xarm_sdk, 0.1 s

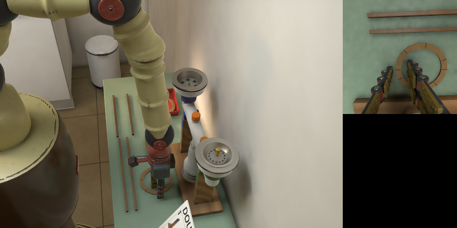R 451 -57 21, -1 0 -100, -1 100 0, 30. Camera 351 -675 1011, 15 69 -71, 98 -19 2
arm.set_servo_cartesian([450.6, -57.3, 20.7, 180.0, -0.5, -179.7])
arm.set_gripper_position(195)

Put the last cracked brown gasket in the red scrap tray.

arm.set_servo_cartesian([449.5, -56.7, 18.2, 180.0, -0.3, -179.7])
arm.set_gripper_position(131)
